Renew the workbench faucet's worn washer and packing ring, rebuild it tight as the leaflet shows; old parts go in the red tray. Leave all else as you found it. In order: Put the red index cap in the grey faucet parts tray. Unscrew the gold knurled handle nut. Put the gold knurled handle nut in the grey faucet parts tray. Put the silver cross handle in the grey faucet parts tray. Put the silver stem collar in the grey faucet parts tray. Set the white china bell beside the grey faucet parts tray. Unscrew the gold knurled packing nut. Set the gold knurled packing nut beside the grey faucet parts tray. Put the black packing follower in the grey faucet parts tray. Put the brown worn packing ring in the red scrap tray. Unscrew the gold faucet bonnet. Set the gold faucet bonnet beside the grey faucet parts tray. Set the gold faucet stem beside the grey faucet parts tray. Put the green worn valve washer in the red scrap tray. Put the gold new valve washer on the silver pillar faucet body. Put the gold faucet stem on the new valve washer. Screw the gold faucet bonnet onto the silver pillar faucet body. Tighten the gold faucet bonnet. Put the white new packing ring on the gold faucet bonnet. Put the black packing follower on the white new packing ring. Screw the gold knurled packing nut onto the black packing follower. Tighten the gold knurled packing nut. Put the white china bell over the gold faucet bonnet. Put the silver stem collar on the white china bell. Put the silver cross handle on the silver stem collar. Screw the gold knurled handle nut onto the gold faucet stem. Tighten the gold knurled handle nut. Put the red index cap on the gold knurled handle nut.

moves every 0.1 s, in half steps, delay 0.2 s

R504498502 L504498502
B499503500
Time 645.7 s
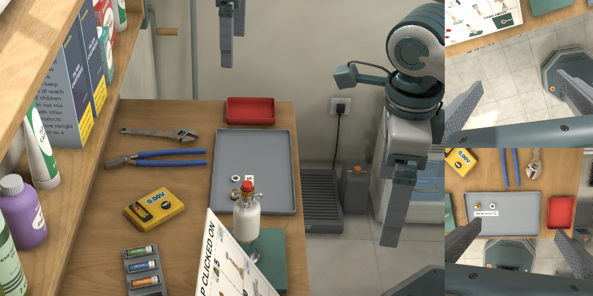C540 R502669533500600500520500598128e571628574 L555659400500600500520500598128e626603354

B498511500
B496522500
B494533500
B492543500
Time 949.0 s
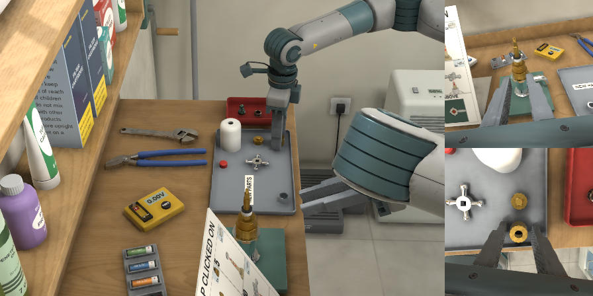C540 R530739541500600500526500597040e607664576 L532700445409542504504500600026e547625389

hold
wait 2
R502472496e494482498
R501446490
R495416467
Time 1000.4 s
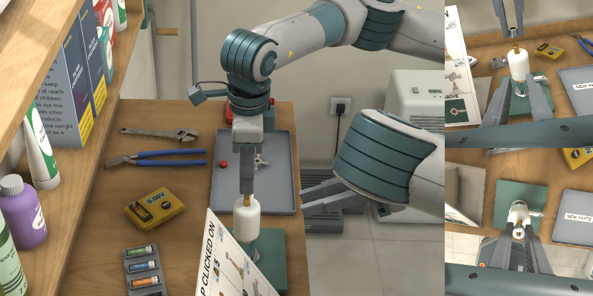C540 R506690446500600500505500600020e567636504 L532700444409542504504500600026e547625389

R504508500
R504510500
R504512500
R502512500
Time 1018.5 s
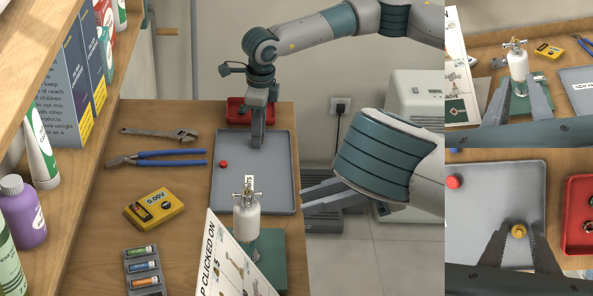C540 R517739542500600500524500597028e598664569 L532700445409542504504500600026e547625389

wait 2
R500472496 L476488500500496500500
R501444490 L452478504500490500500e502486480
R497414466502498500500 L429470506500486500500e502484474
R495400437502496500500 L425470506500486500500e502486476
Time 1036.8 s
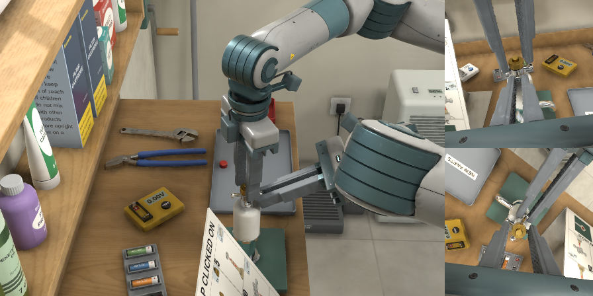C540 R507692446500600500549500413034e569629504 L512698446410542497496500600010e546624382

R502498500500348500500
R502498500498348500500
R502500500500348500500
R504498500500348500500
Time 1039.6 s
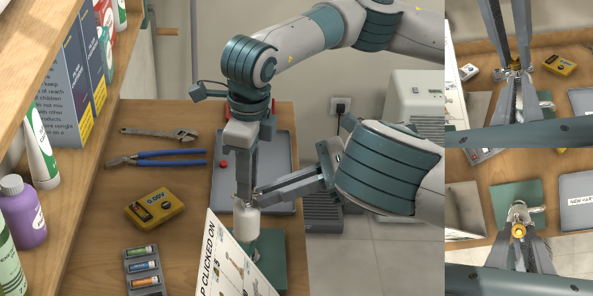C540 R506692446500600500543500590025e567637505 L512698446410542497496500600010e546624382

R502500500500652500500e503484492
R502500500500652500500
R502500500502652500500
R504500500502652500500
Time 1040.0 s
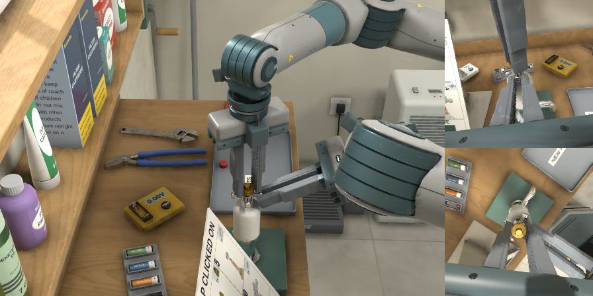C540 R506692446500600500596500529025e567635505 L512698446409542497496500600010e546624382

R504500500500652500500
R504500500500652500500
R504500500500652500500
R504500500500652500500
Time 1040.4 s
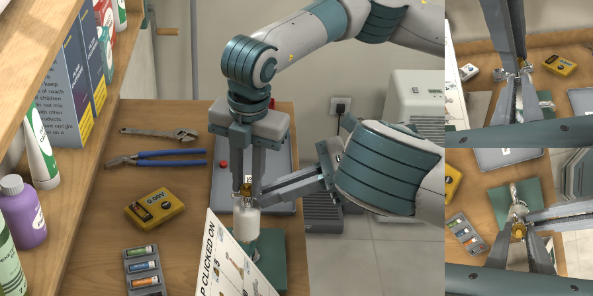C540 R506693446500600500586500448025e568632504 L512698446410542497496500600010e546624382

R504500500500652500500
R504500500502652500500
R504500500500652500500
R504500500500652500500
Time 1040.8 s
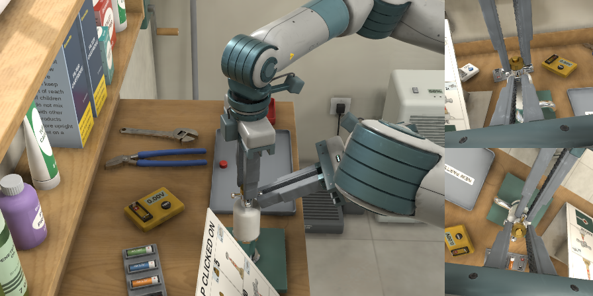C540 R506693446500600500519500402025e569629504 L512698446410542497496500600010e546624382

R504500500500652500500
R502500500500652500500e505476482
R502500500500652500500
R502500500500654500500
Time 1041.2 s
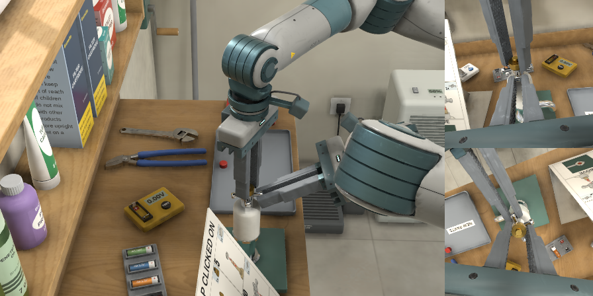C540 R507693446500600500440499420025e570626504 L512698446410542497496500600010e546624382

R504500500500654500500
R504500500500652500500
R504500500500652500500
R502500500500626500500
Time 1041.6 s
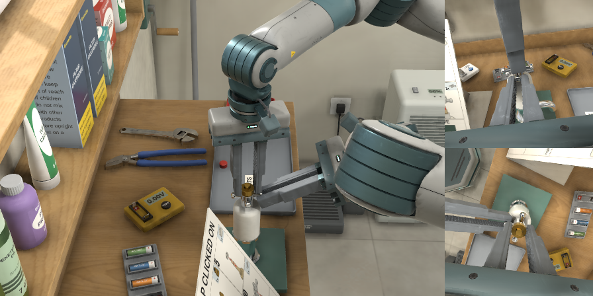C540 R506693446500600500400500492025e571622502 L512698446410542497496500600010e546624382

R502500500500582500500
R502500500500542498500
hold
R502498500500506500500
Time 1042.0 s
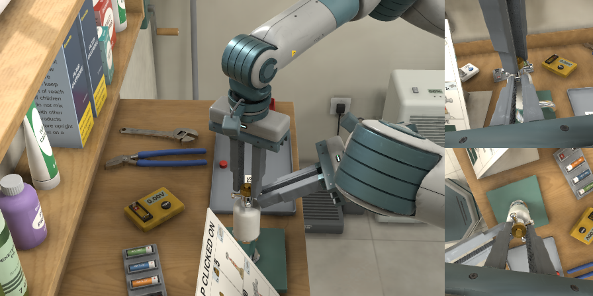C540 R507693446500600500415500552025e573618500 L512698446410542497496500600010e546624382

hold
hold
hold
R504500500500500500510
R504500500500500500509
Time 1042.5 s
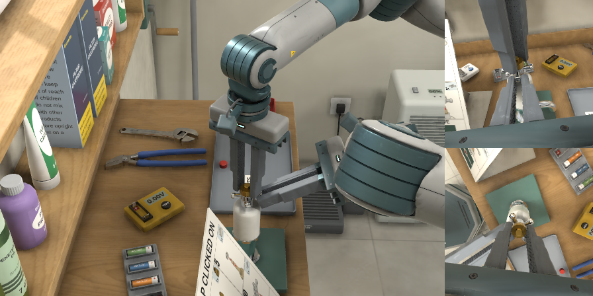C540 R506693446500600500417500556025e573618500 L512698446410542497496500600010e546624382

hold
hold
R502496500500474500500
R502496500500430500500
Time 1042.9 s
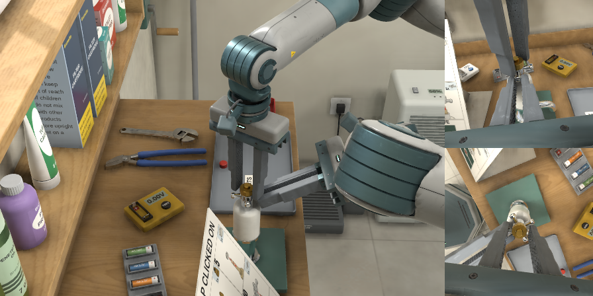C540 R507693446500600500417500556034e573618500 L512698446410542497496500600010e546624382

R502498500500388500500
R502498500500364500500
R502500500500354500500
R502498500500350500500
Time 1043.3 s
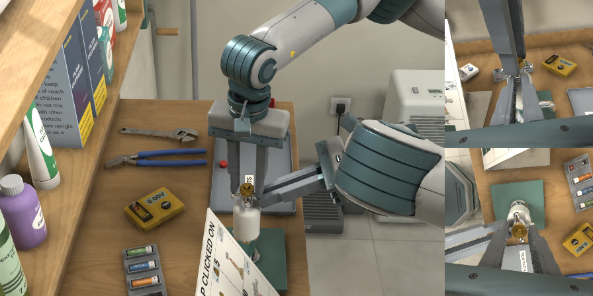C540 R507693446500600500402500520034e572619500 L512698446410542497496500600010e546624382

R502498500500348500500
R504498500500348500500
R504498500500348500500
R504500502500348500500
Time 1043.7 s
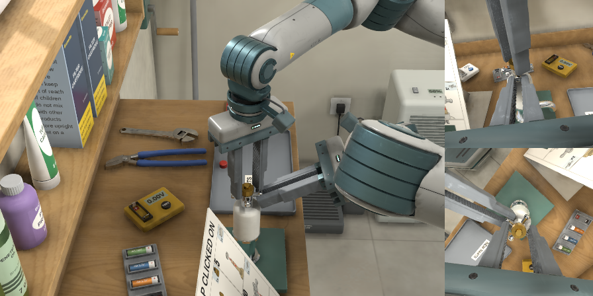C540 R506693446500600500418500442034e571624502 L512698446410542497496500600010e546624382

R502498502500348500500
R502498500500348500500
R502498500500348500500
R502498500500348500500
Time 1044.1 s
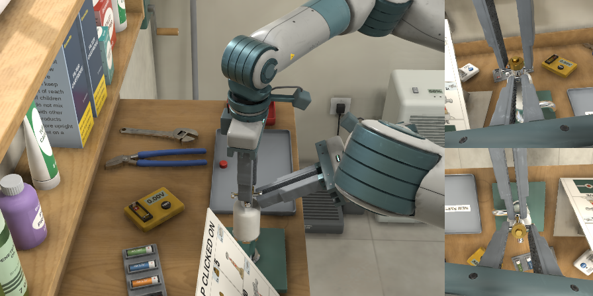C540 R507693446500600500488500401034e569628504 L512698446410542497496500600010e546624382

R504498500500348498500
R502498500500348498500e494520496
R502498500500348500500
R502498500498348500500
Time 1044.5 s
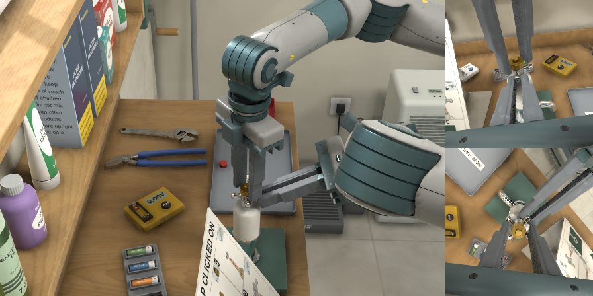C540 R507693446500600500566500425034e568631505 L512698446410542497496500600010e546624382

R504500500498348500500
R504500500500348500500
R504498500500348500500
R502498500502348500500
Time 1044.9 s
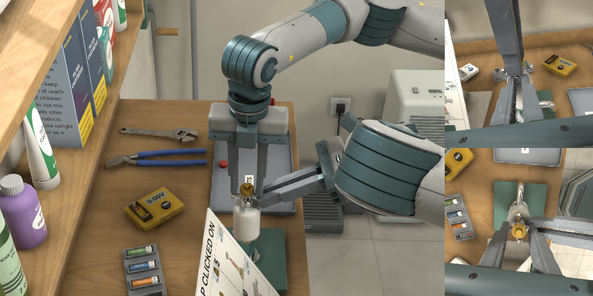C540 R506693446500600500600500498034e568634505 L512698446410542497496500600010e546624382

R502498500500348500500
R502498500500348500500
R502498500500348500500
R504498500500348500500
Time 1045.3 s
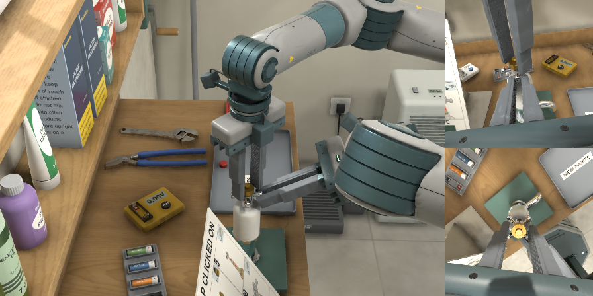C540 R506693446500600500568500573034e567636505 L512698446410542497496500600010e546624382

R504498500502348500500
R502498500502348500500
R502498500502374500500
R502498500500418500500
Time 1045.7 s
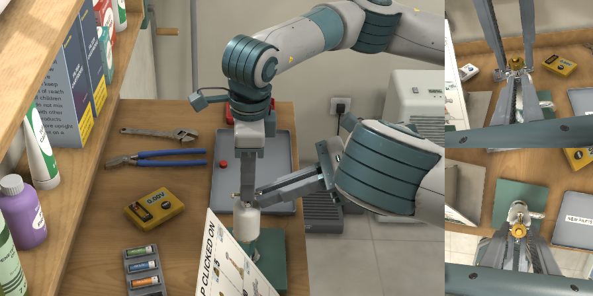C540 R507693446500600500491500600034e567639506 L512698446410542497496500600010e546624382

R502498500500458500500
hold
R504498500500496500466
hold
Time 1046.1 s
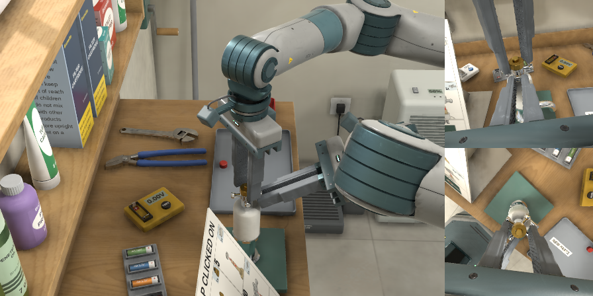C540 R506693446500600500448500586034e566640505 L512698446410542497496500600010e546624382

R504498500500500500500
hold
R502498500500524500500
R502498500500570500500e500492494
R502498500500612500500
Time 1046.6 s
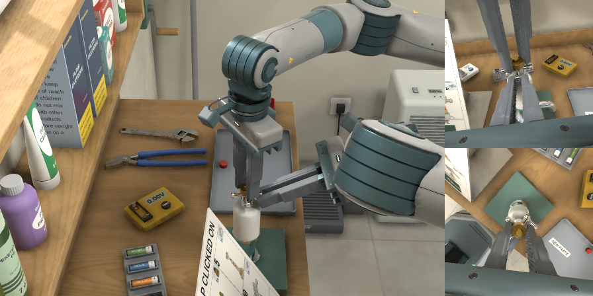C540 R506693446500600500447500585025e566640505 L512698446410542497496500600010e546624382

R504498500500636500500
R504498500500646500500
R504498500500650500500
R502498500500652500500
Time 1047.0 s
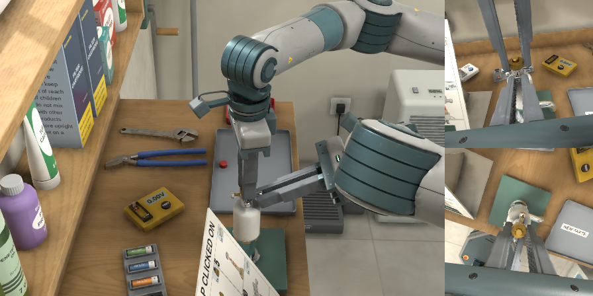C540 R506693446500600500493500600025e567638505 L512698446410542497496500600010e546624382

R502498500500652500500
R502498500500652500500
R504498500500652502500
R504498500500652502500
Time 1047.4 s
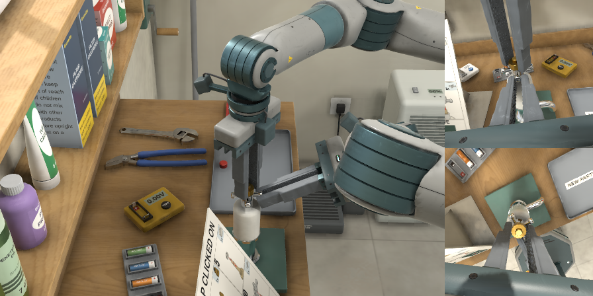C540 R506693446500600500569500573025e567636505 L512698446409542497496500600010e546624382

R504498500502652502500e504484494
R502498500500652500500
R502498500500652500500
R502498500500652500500
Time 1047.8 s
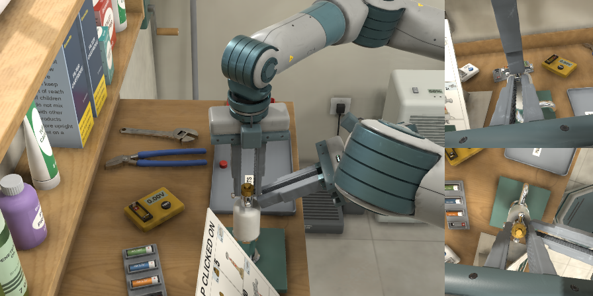C540 R507693446500600500600500498025e568634505 L512698446409542497496500600010e546624382

R504498500502652500500
R504498500502652500500
R504498500502652500500
R504498500500652500500e505480490
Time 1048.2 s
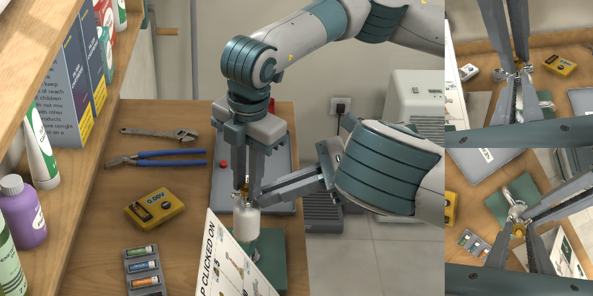C540 R506693446500600500566500424025e568632505 L512698446409542497496500600010e546624382

R504498500500652500500
R504498500502654500500
R504498500502652500500
R504498500502652500500
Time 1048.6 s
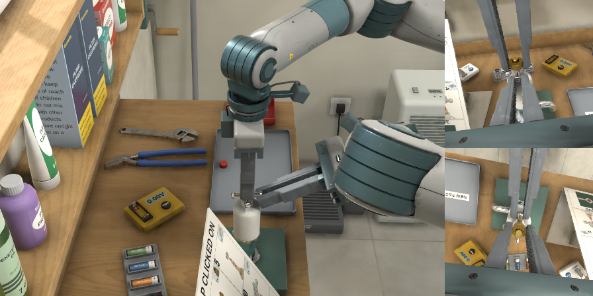C540 R506693446500600500488500401025e569628504 L512698446409542497496500600010e546624382

R504498500500652500500
R504498500500652500500
R504498500500652500500
R504498500500652500500
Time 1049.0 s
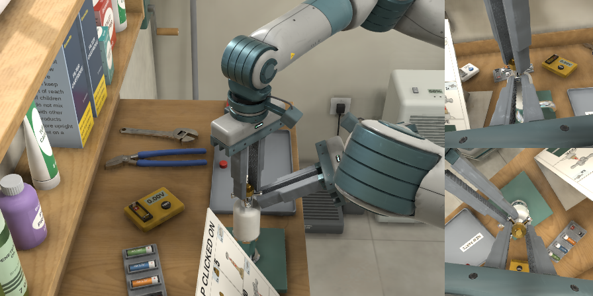C540 R506693446500600500418500443025e570624503 L512698446409542497496500600010e546624382

R504498500500652500500
R504498500500628498500
R504498500500584498500
hold
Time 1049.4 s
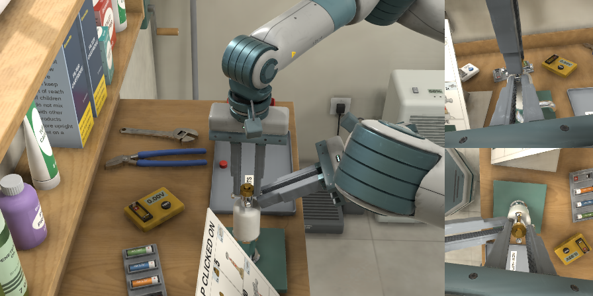C540 R506693446499600500402499522025e572620502 L512698446409542497496500600010e546624382

hold
hold
hold
hold
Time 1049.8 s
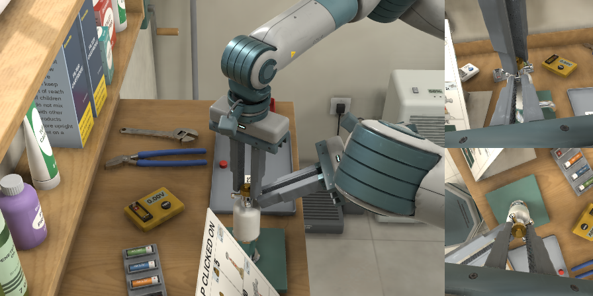C540 R506693446500600500417500555025e572619500 L512698446410542497496500600010e546624382

R504498500500500500510
R504498500500500500509
hold
hold
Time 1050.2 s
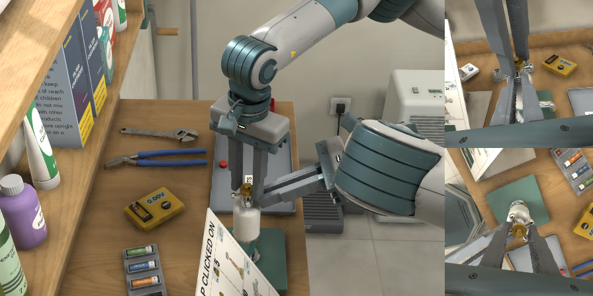C540 R507693446500600500417500556034e573619500 L512698446410542497496500600010e546624382

R502498500500478500500
R502498500500436500500
R502498500500398500500
R502500500500376500500
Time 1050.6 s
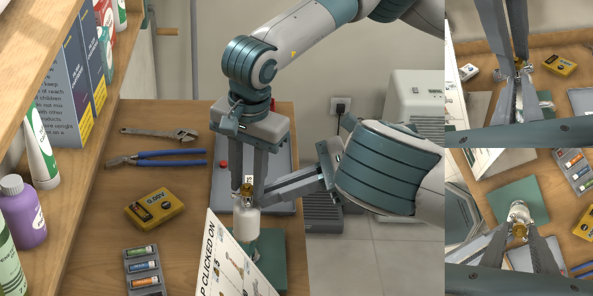C540 R507693446500600500414500551034e572619500 L512698446410542497496500600010e546624382

R502498500500368500500
R502498500500364500500
R502498500500362500500
R502498502500362500500
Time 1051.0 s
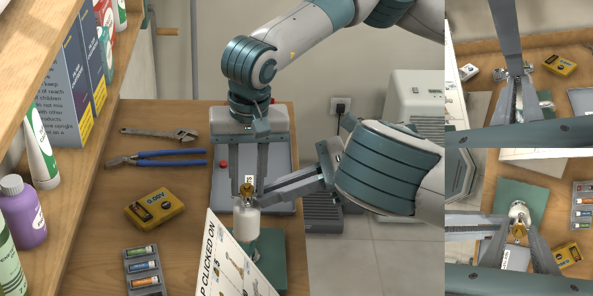C540 R507693446500600500401500487034e571622502 L512698446410542497496500600010e546624382

R502500502500362500500e492522501
R504498502500362500500
R502498500500362500500
R504498500500360500500
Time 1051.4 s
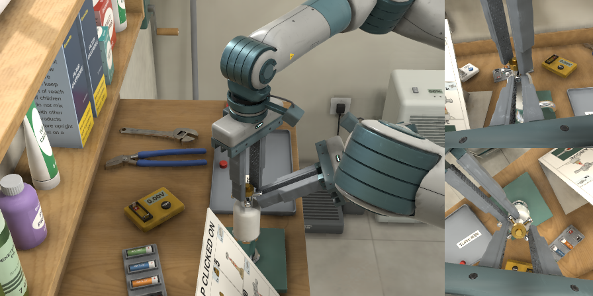C540 R506693446500600500437500422034e570626503 L512698446410542497496500600010e546624382

R502498500500360500500
R502498500500362500500
R502498500500362500500
R504498500500362500500
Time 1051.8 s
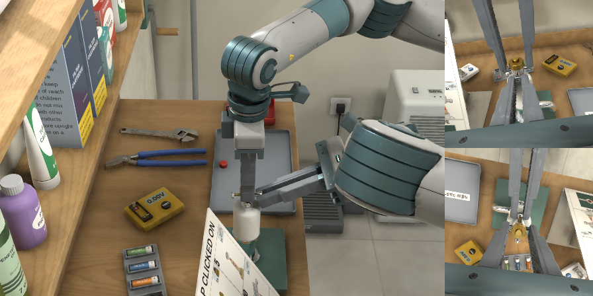C540 R506693446500600500509500400034e569629504 L512698446410542497496500600010e546624382

R504498500500362500500
R502498500500362500500
R502500500500384500500
R502500500500424498500
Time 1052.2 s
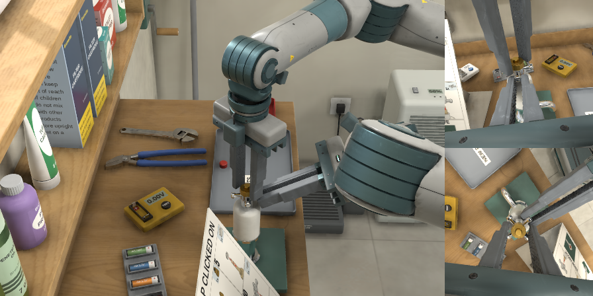C540 R507693446500600500575501433034e568632505 L512698446410542497496500600010e546624382

hold
hold
R504496498500496500466
hold
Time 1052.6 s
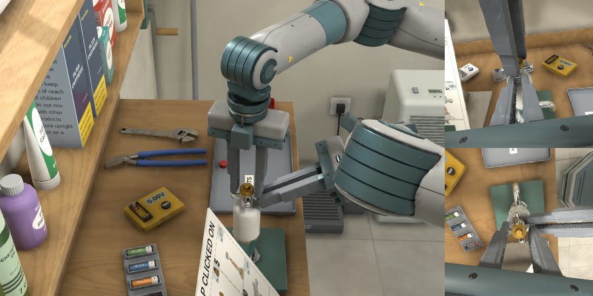C540 R506693446500600500595500470034e568634505 L512698446410542497496500600010e546624382

hold
hold
R504498500498524500500
R504498500500568500500
R504498500500608500500
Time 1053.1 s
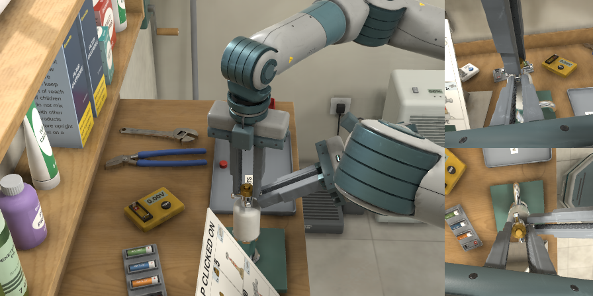C540 R506693446500600501596500470025e568634505 L512698446410542497496500600010e546624382

R502498500500632500500e505484492
R502498500500642502500
R502498500500646502500
R502498500500648502500
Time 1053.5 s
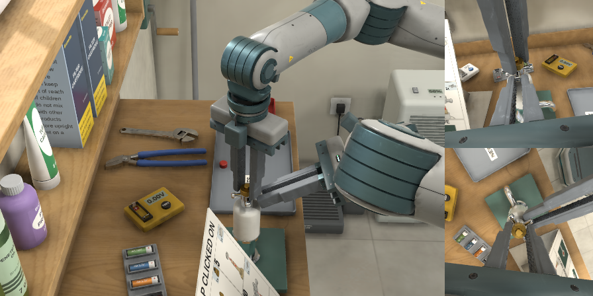C540 R506693446500600500572500430025e568632505 L512698446409542497496500600010e546624382

R502498500500648500500
R504498500500648500500
R504498500500648500500
R504498500502650500500
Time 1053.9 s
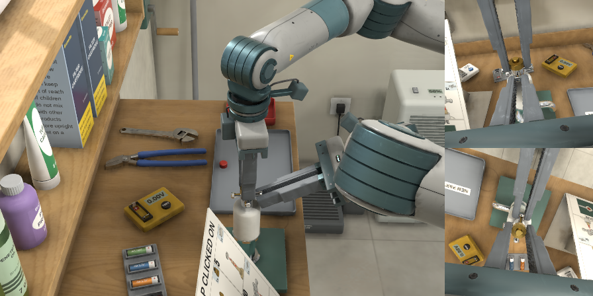C540 R506693446500600500500500400025e569629504 L512698446409542497496500600010e546624382

R504498500502650500500
R504498500502650500500
R504498500500648500500
R504498500500632500500
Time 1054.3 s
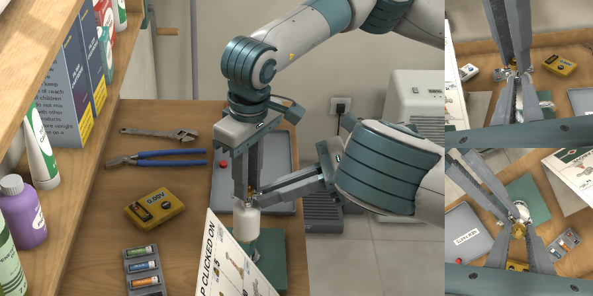C540 R506693446500600500427500432025e570626503 L512698446409542497496500600010e546624382

R504498500500604500500
R504498500502578500500
R502498500502562500500
R502498500500556500500e501490484
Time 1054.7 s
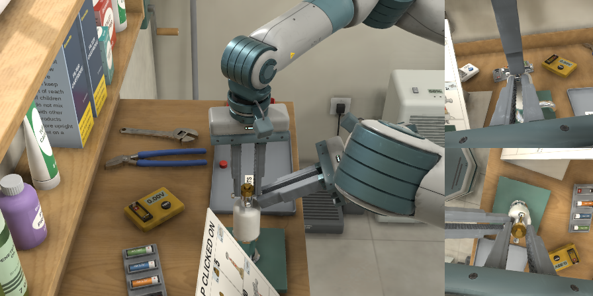C540 R506693446500600500400500499025e571623502 L512698446409542497496500600010e546624382

R502498500500554500500
R504498500500554500500
R504498500500554500500
R504498500500544500500
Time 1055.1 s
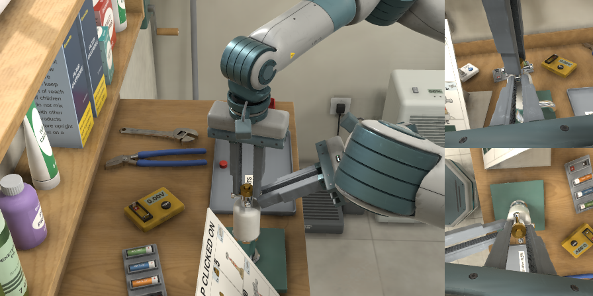C540 R506693446500600500405500531025e572620501 L512698446410543497497500600010e546624382

R504498500500528500500
hold
hold
hold
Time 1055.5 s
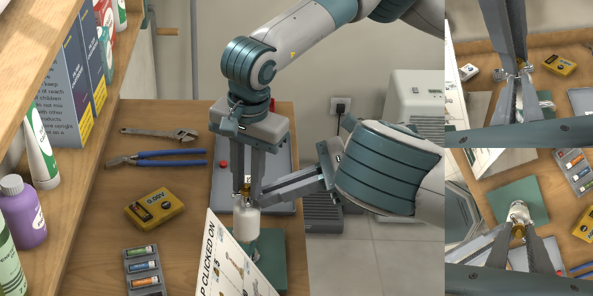C540 R506693446500600500416500553024e573619500 L512698446410542497496500600010e546624382

hold
R504498500500502500510 L502498502500500500516
hold
L502498500
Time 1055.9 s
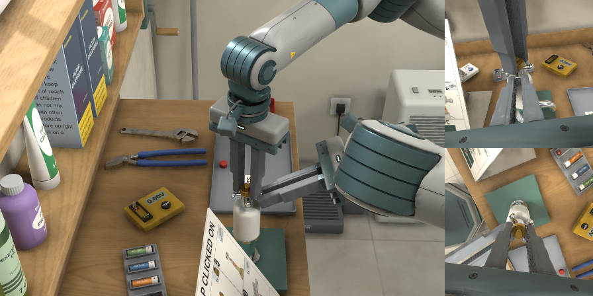C540 R506693446500600500417500555024e573619500 L512698446410542497496500600010e546624382

hold
R502494502500496500500
R502474502500470500500
R502452504500440500500 L504496500
R498444520500406500500 L512492501
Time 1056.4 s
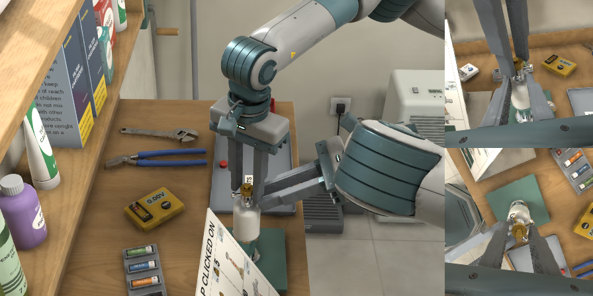C540 R507693446500600500417500556034e573618500 L512698446410543497496500600026e546624382

R497448538500380500500 L524490502
R495468560500364500500 L542494501500506502500e502494506
R492486576500356500497 L556500500500514502500e502494502
R489504583500354500500 L568508497500516500500e502500506
